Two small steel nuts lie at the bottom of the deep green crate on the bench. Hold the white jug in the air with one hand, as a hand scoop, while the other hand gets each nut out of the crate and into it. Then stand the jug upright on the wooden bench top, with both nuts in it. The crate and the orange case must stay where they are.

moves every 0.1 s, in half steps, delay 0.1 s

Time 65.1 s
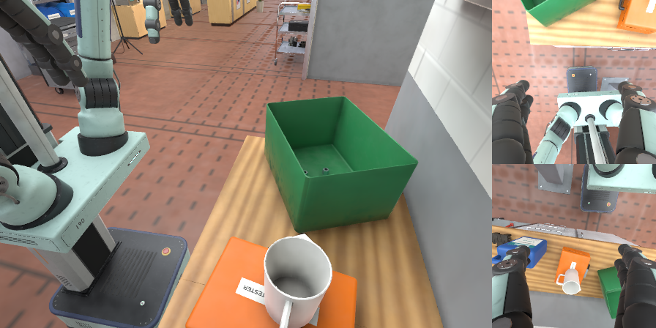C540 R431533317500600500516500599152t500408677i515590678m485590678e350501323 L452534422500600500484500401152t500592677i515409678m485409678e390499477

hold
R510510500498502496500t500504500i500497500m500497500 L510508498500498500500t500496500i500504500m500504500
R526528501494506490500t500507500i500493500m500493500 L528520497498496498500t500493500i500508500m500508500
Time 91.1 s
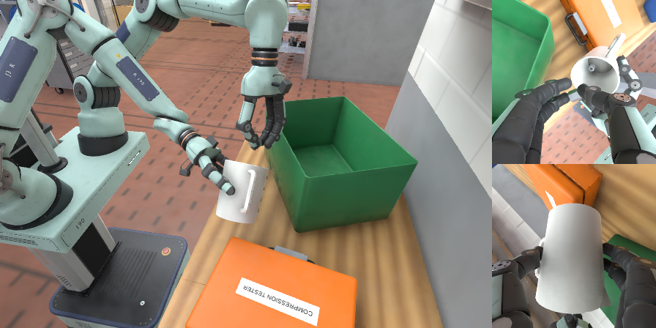C540 R493615363570531436532566568098t500437677i515557678m485559678e387525414 L505592381495597475423481439010t500517676i515487676m485482678e437529451

L484538478t500497499m500504499
L488536478t500499500m500501500
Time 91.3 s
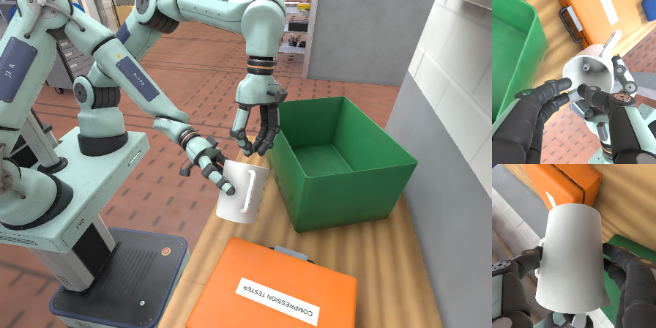C540 R493615363570531436532566568098t500437677i515557678m485559678e387525414 L502596378492597476425479438010t500517676i515487676m485482678e438530450

L490534482t500501500m500499500
L496520490i500499500
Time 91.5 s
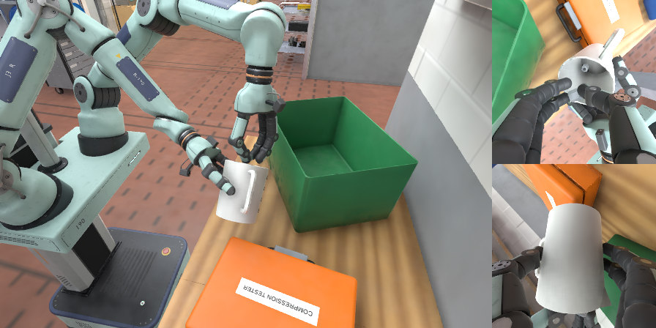C540 R493615363570531436532566568098t500437677i515557678m485559678e387525414 L501600376491597476425478438011t500517676i515487676m485481679e438531449

Lt500501500i500498500
Lt500501500m500499500
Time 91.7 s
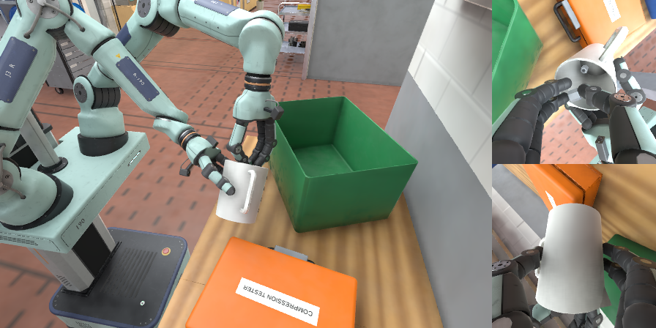C540 R493615363570531436532566568098t500437677i515557678m485559678e387525414 L501603375491597476425478438012t500518676i515487676m485480679e439532449

Lt500503500i500495501m500497500
Lt500505500i500493501
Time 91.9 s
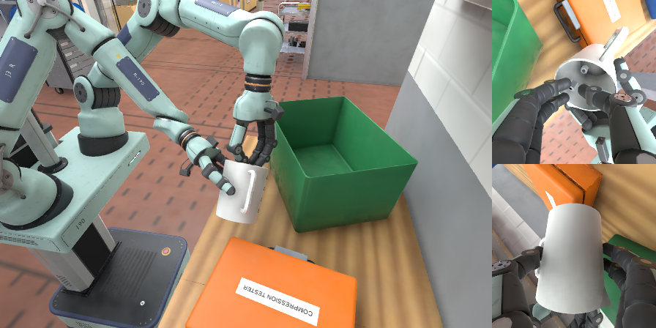C540 R493615363570531436532566568098t500437677i515557678m485559678e387525414 L501602375491597476425478438013t500519676i515486676m485480678e439532449

hold
Li500495501
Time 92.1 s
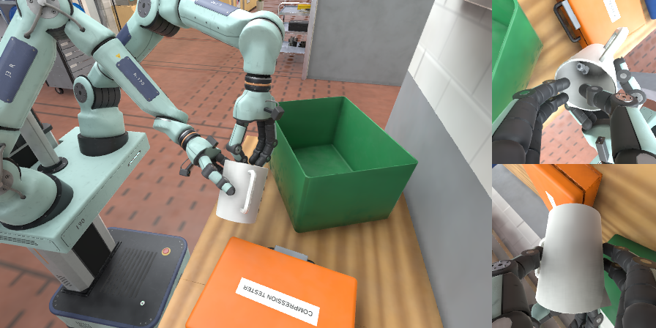C540 R493615363570531436532566568098t500437677i515557678m485559678e387525414 L501602375491597476425478438018t500521676i515483677m485478679e439532449

hold
hold
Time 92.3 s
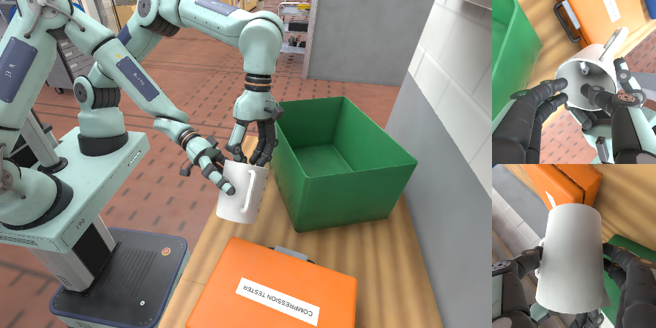C540 R493615363570531436532566568098t500437677i515557678m485559678e387525414 L501602375491597476425478438023t500524676i515479678m485477679e439532449

L502480508
R500500502 L508458520500498500500
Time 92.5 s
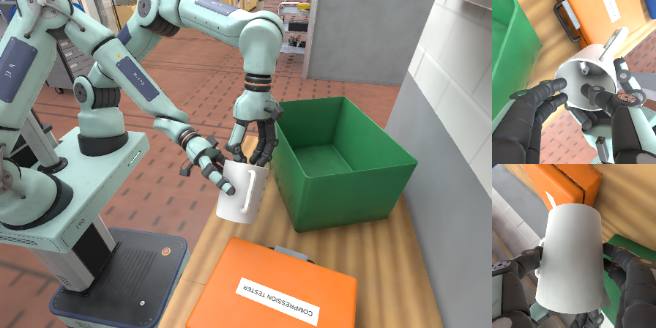C540 R493615363570531436532566568098t500437677i515557678m485559678e387525414 L501602375491597476425478438023t500524676i515478678m485477679e439532449

R500502512506502496500 L521436532506498494500
R501508526514504492500 L533428539512498486500
